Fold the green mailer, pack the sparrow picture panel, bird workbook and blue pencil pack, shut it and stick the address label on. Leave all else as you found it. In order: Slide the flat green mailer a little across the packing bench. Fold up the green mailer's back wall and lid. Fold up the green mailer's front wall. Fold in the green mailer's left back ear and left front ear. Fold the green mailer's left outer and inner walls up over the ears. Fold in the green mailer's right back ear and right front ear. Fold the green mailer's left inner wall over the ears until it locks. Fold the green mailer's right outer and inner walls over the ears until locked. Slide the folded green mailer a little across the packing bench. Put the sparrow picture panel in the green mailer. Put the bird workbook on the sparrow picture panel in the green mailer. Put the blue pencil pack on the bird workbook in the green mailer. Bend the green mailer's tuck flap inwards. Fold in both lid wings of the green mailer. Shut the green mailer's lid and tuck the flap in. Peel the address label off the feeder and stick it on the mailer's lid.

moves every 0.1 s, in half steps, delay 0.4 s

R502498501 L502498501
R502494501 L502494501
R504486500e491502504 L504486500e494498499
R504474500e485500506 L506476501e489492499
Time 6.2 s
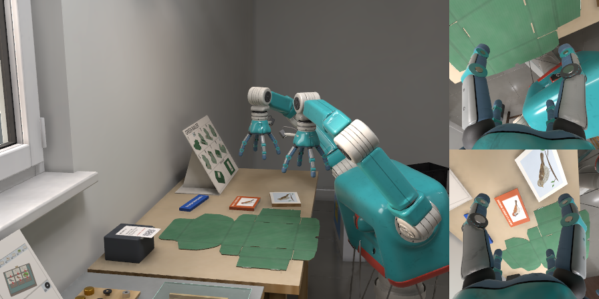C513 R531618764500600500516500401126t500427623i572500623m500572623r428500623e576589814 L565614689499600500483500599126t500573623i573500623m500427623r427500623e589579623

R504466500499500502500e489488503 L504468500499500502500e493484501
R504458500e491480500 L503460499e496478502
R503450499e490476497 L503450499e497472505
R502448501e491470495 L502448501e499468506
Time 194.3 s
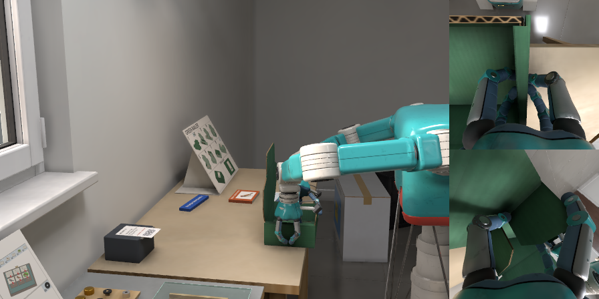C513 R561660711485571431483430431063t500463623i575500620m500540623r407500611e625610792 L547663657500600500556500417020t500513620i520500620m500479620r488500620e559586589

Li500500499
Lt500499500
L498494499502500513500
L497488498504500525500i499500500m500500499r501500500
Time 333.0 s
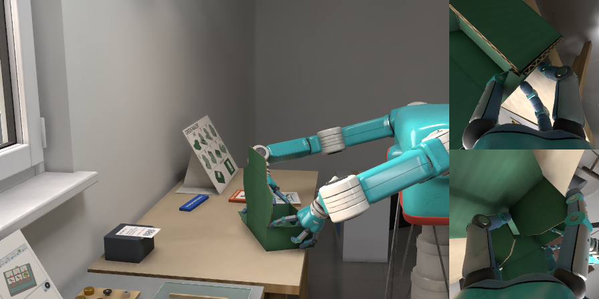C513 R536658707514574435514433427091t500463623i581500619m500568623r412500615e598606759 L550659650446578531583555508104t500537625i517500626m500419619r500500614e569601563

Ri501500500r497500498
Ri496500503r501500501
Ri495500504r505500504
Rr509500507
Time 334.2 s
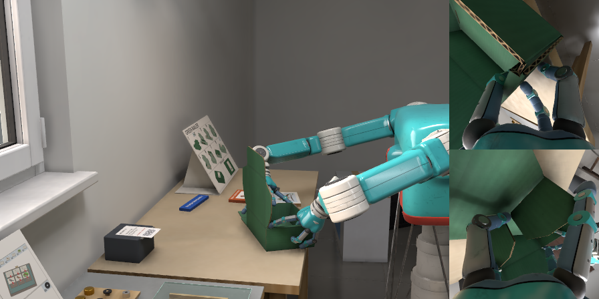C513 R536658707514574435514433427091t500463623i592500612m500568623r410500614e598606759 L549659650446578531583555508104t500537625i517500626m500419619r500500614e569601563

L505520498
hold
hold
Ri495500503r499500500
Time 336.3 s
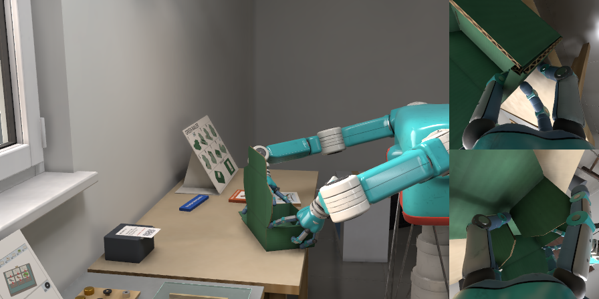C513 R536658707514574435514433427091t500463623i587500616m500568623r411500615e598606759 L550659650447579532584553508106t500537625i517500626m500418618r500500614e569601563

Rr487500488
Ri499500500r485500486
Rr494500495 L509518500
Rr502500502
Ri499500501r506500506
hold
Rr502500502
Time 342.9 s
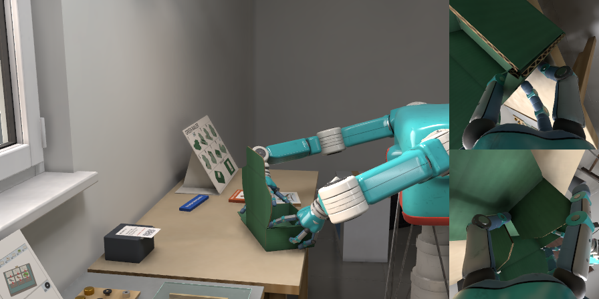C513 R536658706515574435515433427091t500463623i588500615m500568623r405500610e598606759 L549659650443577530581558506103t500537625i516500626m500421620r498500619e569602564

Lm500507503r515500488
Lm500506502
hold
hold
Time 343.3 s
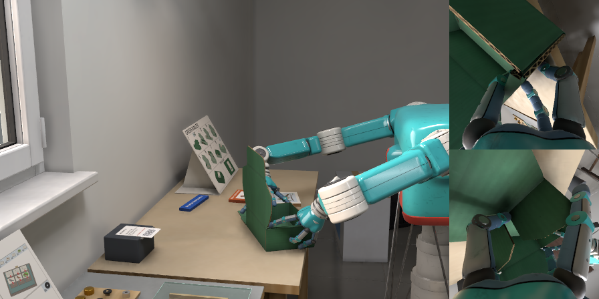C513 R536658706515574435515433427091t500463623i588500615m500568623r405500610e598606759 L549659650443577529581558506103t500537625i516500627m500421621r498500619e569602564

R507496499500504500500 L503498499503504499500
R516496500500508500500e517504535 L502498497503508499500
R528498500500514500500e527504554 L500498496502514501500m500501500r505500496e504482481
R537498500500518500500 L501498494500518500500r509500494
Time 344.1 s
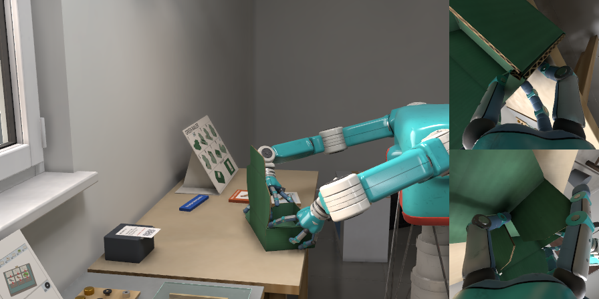C513 R540658706510575434509433426091t500463623i588500615m500568623r405500610e601607766 L549659649445576534581559500103t500537625i515500627m500421620r498500619e569600562

R549496495500522500500 L499498497501524498500
R545498493500520500500 L498498499501522498500
R535498495500518500500 L498498499501518498500
R528496495500514500500r499500499 L500498500503514499500m500501500r508500496
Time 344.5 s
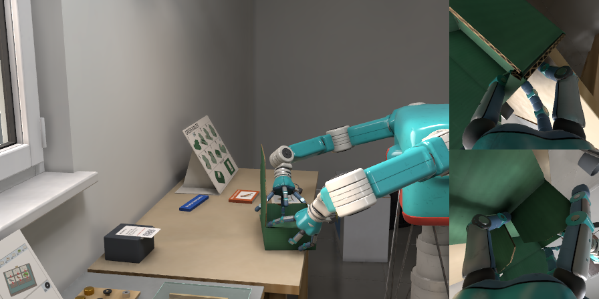C513 R550658706497575434496434425091t500463623i588500615m500568623r405500610e610609779 L548659648452576543580558486103t500537625i515500627m500421620r498500619e571595556

R517498498500508500500e507492511 Lm500501499r511500493
R505498498 L500498500500502500500m500500499r514500491
L500498500m500501499r515500489
Lm500502501r515500488
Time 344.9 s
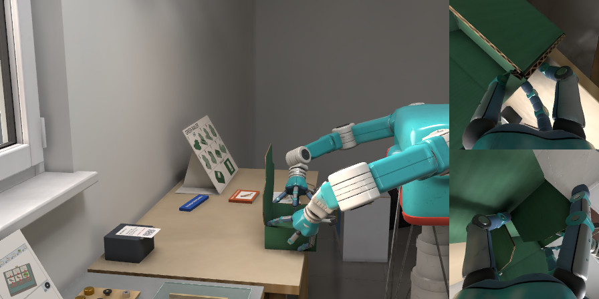C513 R559658705487575435485434427091t500463623i587500616m500568623r405500610e617608787 L548658648459576550577558474103t500537625i515500627m500421621r498500619e572591554

Lt500496498i504500500m500499499r501500498
Li513500502m500496498r492500500
Li520500503m500495497r491500501
Li520500503m500497499r483500508
Rr498500498 Lt500499499i520500501m500500501r482500507
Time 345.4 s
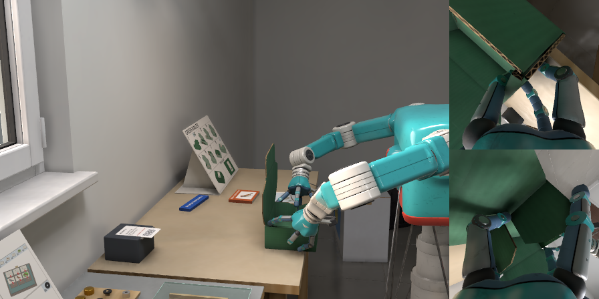C513 R560658704486575435483434427091t500463623i587500616m500568623r405500610e618607789 L548659648460576551576558473103t500537625i516500627m500421619r498500619e572591553

Lt500498499i517500499r482500506
Lt500499500i515500499m500502501r485500503
Li514500497r485500501
Rr498500498 Li513500497r486500500
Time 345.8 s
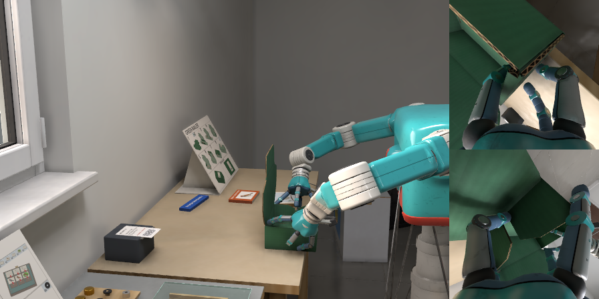C513 R560658704486575435483434427091t500463623i587500616m500568623r405500610e618607789 L548659648460576551577558473103t500534623i532500630m500417617r490500620e572591553

Rr495500495 Lt500501500r486500500
Lr485500499
Rr495500495 Lr485500499
Rr498500498 Li501500500r486500498
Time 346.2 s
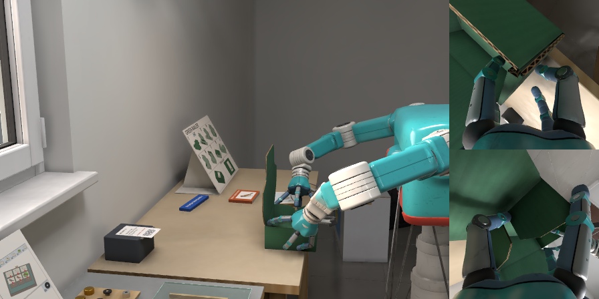C513 R560658704486575435483434427091t500463623i587500616m500568623r405500610e618607789 L548659648460576551576558473100t500533623i551500629m500419619r470500626e572591553

Rr500500499 L502494501498502499500t500518500i495500497m500519505r493500497
Rr501500501 L503480502483512493500t500529500i502500496r489500497
L505464503467524486500t500527500i506500497m500515504r489500499
Rr499500499 L507458504460528482500i508500498m500511502e466398559
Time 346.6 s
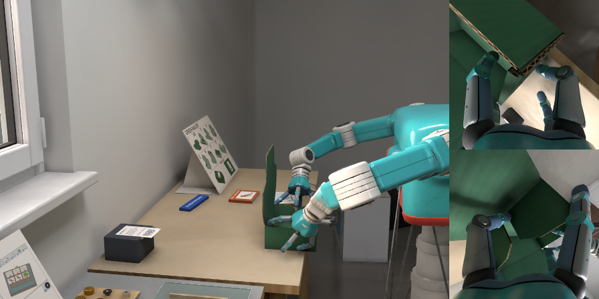C513 R560658704486575435483434427091t500463623i587500616m500568623r403500608e618607789 L548659648460576551576558473101t500533623i559500627m500419619r454500626e572591553

Rr499500499 L505458507459528484500m500503500r495500500
L506464513459528484500m500500499
L508472518458528481500m500498500
L506486522458530481500
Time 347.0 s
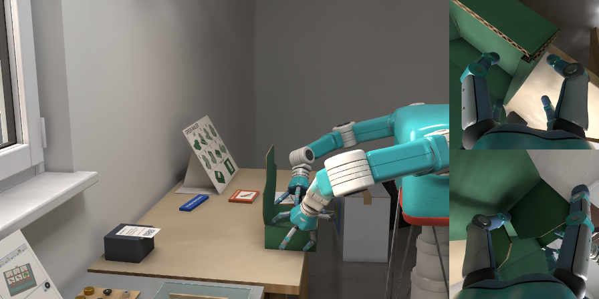C513 R560658704486575435483434427091t500463623i587500616m500568623r405500609e618607789 L549655648469584544576550458110t500558624i559500624m500434623r441500623e569581558

L505502524460528482500
L505516516468522487500
L504530509477516492500
L502546501489508496500
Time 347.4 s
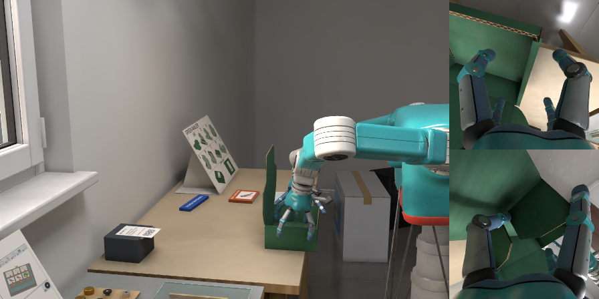C513 R560658704486575435483434427091t500463623i587500616m500568623r405500610e618607789 L550648650487597519569523431113t500564623i564500623m500437623r436500623e563566574

Rr498500498 L501556498
Rr497500497 L501548498
L502534501
Rr497500497 L502522501e499510511
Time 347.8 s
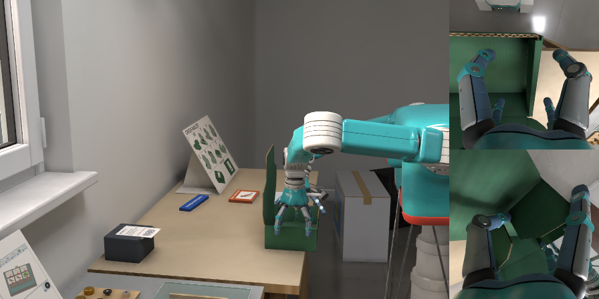C513 R560658704486575435483434427091t500463623i587500616m500568623r405500610e618607789 L551652653499600496556497417114t500564623i564500623m500436623r436500623e560568590

L503514499
hold
Rr497500497
hold
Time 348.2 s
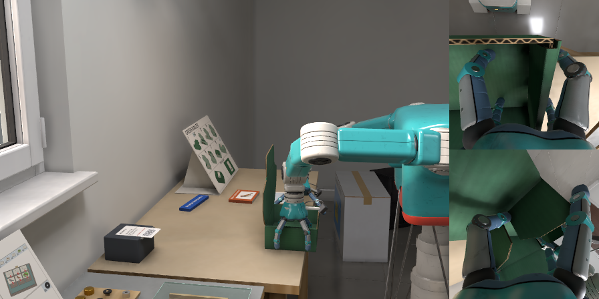C513 R560658704486575435483434427091t500463623i587500616m500568623r405500609e618607789 L551663653499600495555496417114t500564623i564500623m500436623r436500623e559575592

Rr497500497
R501496503r497500497
R500494516510496499500
R500492532524494495500
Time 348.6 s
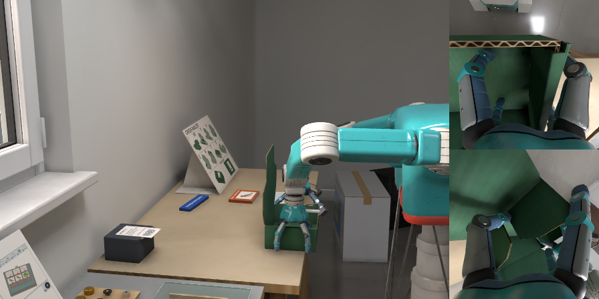C513 R560658704486575435483434427091t500463623i587500616m500568623r404500609e618607789 L551664653499600496556498417114t500564623i564500623m500436623r436500623e559575593

R502496538534496492500
R504502534544498491500
R504504525549500491500
R503504515551500492500
R501502510551500492500
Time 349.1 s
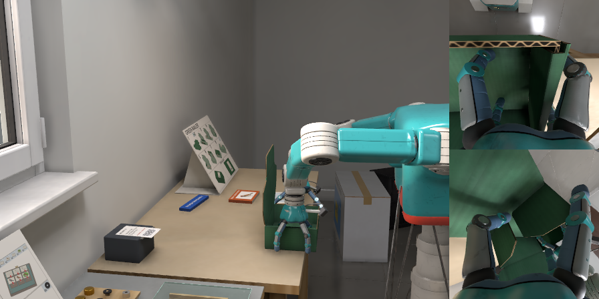C513 R560658708489580441484440421091t500463623i587500616m500568623r402500607e617603789 L551664653499600496556498417114t500564623i564500623m500436623r436500623e559575592

R500500504546500492500 Li500500501
R499498502531500494500 Lm500499500
hold
R502498501
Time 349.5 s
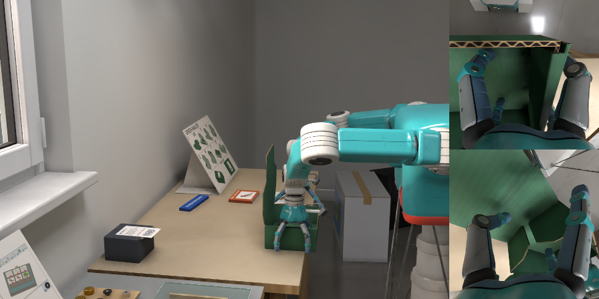C513 R561659715496596473481472406091t500463623i587500616m500568623r402500607e609594783 L551664653499600496556498417114t500564623i564500623m500436623r436500623e559575592

hold
Rt500497500i509500493m500495500r502500502
Rm500488500
Rm500488500
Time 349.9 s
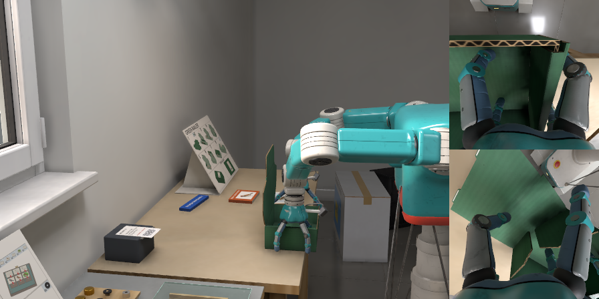C513 R561659716500600496480496402091t500463623i587500616m500568623r402500607e602591776 L551664653499600496556498417114t500564623i564500624m500436623r436500623e559575592

Rm500488500
Rm500488500 Li500500499
Rm500488500
Rm500488500
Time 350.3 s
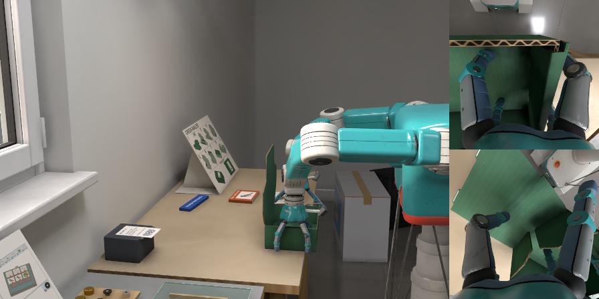C513 R561659716500600495480496402086t500461623i594500610m500560623r403500608e602591776 L551664653499600496556497417114t500564623i564500624m500436623r436500623e559575592

Rt500505499m500494500
Rt500504500i501500499m500493500r499500499
Rt500499500i493500506m500497500r507500506
Ri485500511r514500511
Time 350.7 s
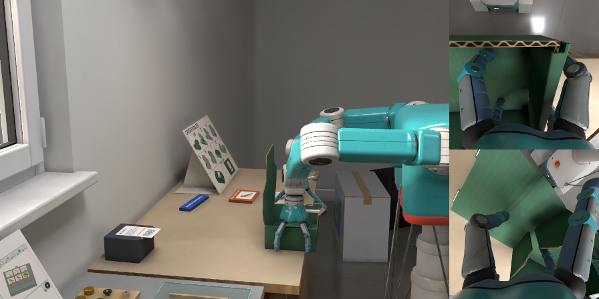C513 R561659716500600495480495402073t500460623i596500609m500547623r404500609e602591776 L551664653499600496556498417114t500564623i564500623m500436623r436500623e559575592

Ri485500511 Li499500501
Ri482500511r518500511 Lm500499501
Ri484500508
Rr511500505
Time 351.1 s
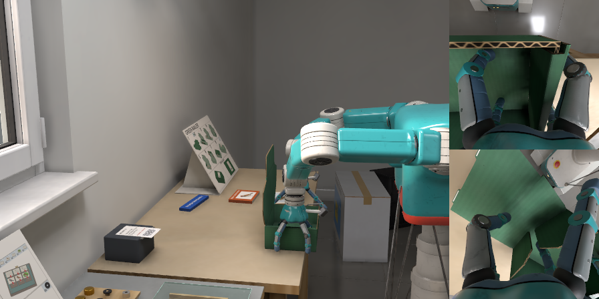C513 R561659716500600495480495402064t500463623i593500611m500540623r407500611e602591776 L551664653499600496556498417114t500564623i564500623m500436623r436500623e559575592

Ri492500503r508500503
Ri493500502r507500502 Lm500499500
Ri493500501r508500502
Ri494500501r508500502
